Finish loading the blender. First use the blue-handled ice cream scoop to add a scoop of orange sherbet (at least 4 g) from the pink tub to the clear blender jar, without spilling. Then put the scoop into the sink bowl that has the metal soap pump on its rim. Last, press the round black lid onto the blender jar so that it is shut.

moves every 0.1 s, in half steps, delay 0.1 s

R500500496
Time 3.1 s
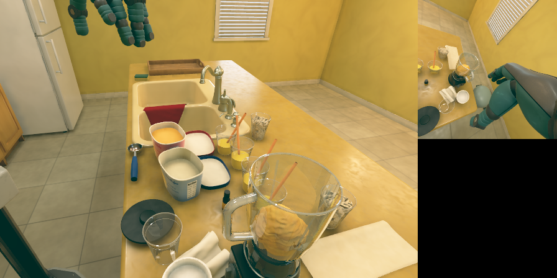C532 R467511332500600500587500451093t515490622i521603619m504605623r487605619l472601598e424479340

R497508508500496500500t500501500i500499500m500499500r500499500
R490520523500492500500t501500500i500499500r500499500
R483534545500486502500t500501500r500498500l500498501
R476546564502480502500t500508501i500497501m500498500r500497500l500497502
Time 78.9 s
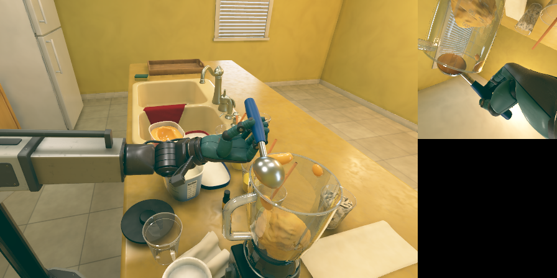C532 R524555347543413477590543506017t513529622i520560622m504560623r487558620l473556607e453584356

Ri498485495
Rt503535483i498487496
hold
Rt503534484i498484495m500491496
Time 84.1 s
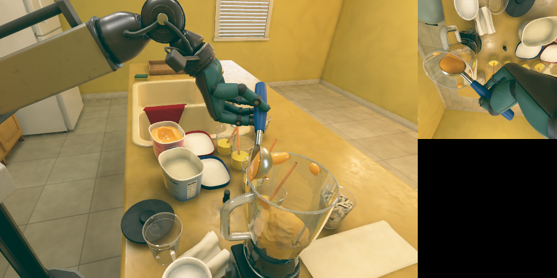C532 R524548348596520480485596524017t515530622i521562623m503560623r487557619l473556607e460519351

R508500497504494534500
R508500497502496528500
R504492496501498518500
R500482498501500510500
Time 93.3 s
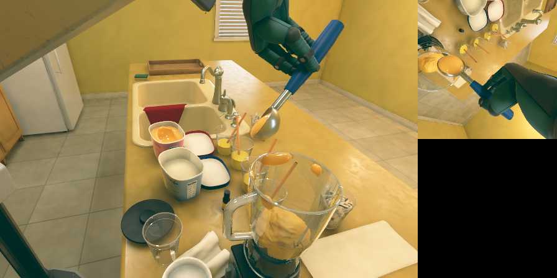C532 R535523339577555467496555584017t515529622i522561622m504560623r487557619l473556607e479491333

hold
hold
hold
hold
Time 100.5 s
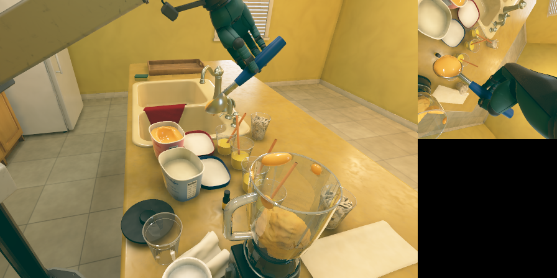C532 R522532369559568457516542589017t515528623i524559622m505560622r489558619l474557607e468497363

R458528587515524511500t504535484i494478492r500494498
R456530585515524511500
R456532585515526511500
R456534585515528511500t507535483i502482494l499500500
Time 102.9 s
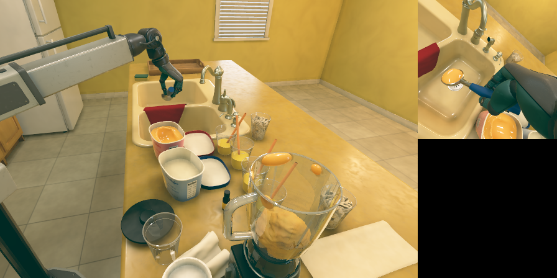C532 R460590480476597501592522533014t515531621i518563623m504559622r489553618l473556607e431542450

R479592545508512505500
R485598537506508504500
R494602528
R499604520
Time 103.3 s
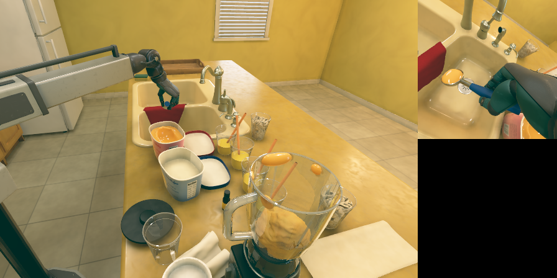C532 R454609493472596510594525524014t515531622i518563623m504559622r489553618l473556607e427560458

R499606516
R499606514
R501604510t502530487i502476492m500494498
R502600506
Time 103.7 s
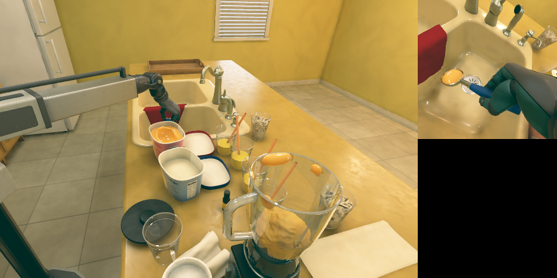C532 R454635499472595510594525523014t515531622i518563623m504559622r489553618l473556607e427581463

R502598502
R500598498
R500598496
R500594496
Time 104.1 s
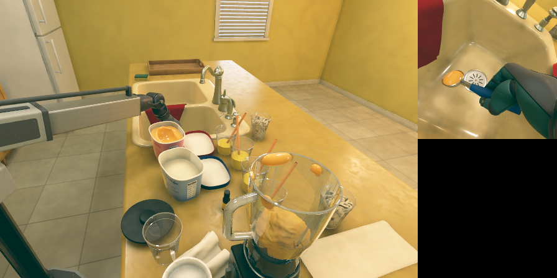C532 R454655500472595510594525523014t514531622i516563622m504559623r489553618l473556607e428600464

R500582498
R500568498
R500548498
R500536496i504476492m500496498r500497499l500499500
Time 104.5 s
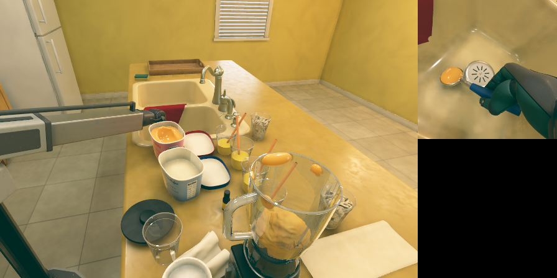C532 R454676500472595510594525523014t513531622i516562622m504558622r488555618l473557607e428616465

R502526496
R502522496
R500512498t504530486i504481493m500498499r500496498l500499500
hold
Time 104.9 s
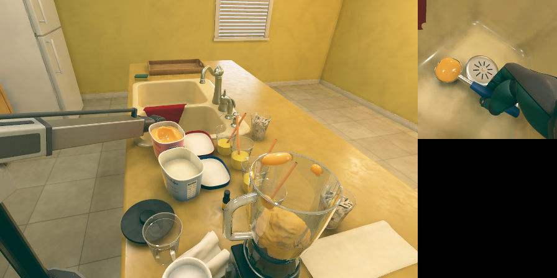C532 R454683500472595511594525523011t513531622i516557621m504556622r488554618l472556607e428622464

Ri501483494m500499500
Rt502529487i494490497m501496498r500498499l499498500
hold
Ri498486495
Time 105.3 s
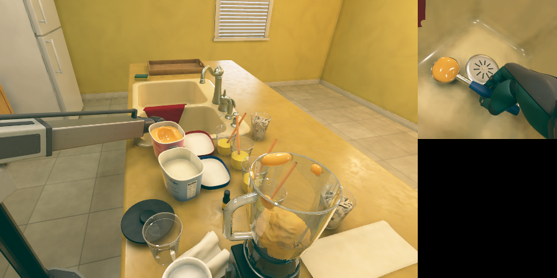C532 R454684500472595510594525523009t515532621i524556622m504555621r488553618l473557608e428623464

R502496498
R502496500t504528487i498485494l502499500
R502496500
hold
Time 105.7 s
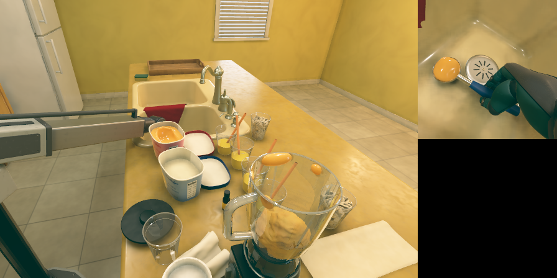C532 R454683500472595510594525523008t514533621i522557622m505554621r488553618l472557608e428623465

Rt504527488l501497499
hold
hold
Ri499484494l501501500
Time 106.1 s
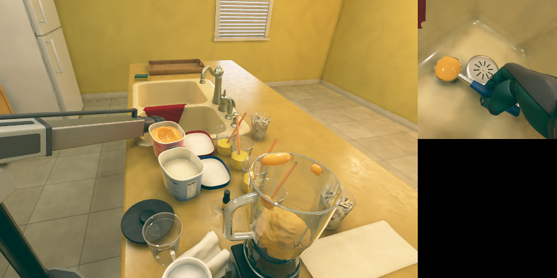C532 R454683500472595511594525523007t514533621i521557621m505554621r488553617l473556607e428623465

hold
hold
hold
hold
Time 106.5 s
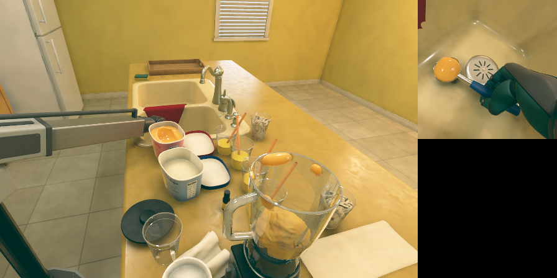C532 R454683500472595511594525523007t514533621i522557622m505555621r488553618l473557607e428623465

Rt505526488
hold
hold
hold
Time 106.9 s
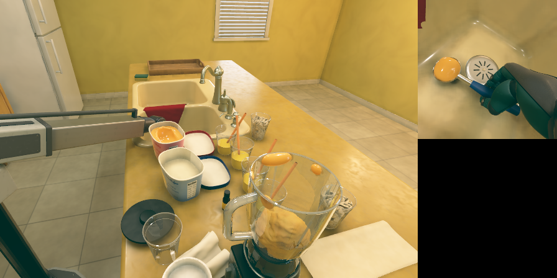C532 R454683500472595511594525523008t514533621i522557622m505555621r488553618l473557607e428623465

hold
Rt504521492i498487496
Rt502508498i499495499m500499500r500499500
Rt500499500i501500500m500501500r500501500l500501500
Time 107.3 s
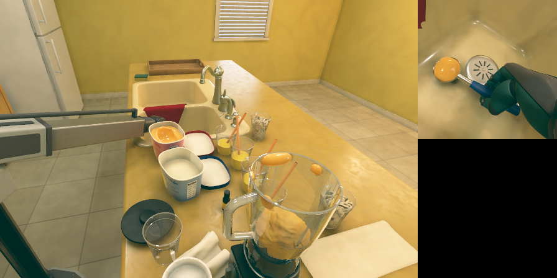C532 R454683500472595511594525523008t514533621i522557622m505555621r488553618l473557607e428623465

Ri501500500
Ri500502500m500501500r500501500l500502500
Rt500501499i500503500m500501500r500501500l500502500
Rt500499499i500503500m500503500r500503500l500503500
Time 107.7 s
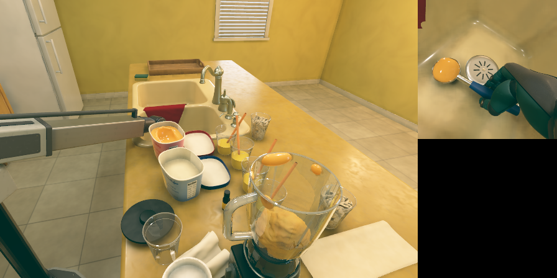C532 R454683500472595511594525523012t514530622i523559622m505556621r488554618l473558607e428623465

Rt501494499i500510500m500509500r500511501l499509501
Rt501490500i499514500m500513501r500514501l499513501
Rt501489501i499515500m500512501r500516501l500512500
Ri499509500m499513501r500511501l500510499
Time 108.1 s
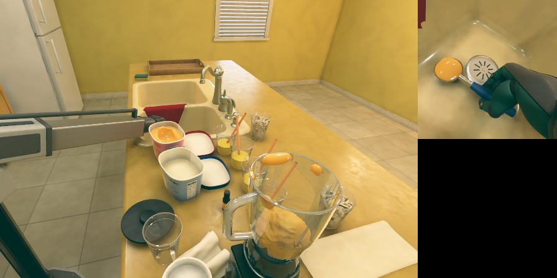C532 R454683500472595510594525523026t515525621i522568623m505565622r488564619l473567608e428623465

Rt500497501m499508501r500508500l500507499
Ri499500500r500504500
hold
Rm500503501
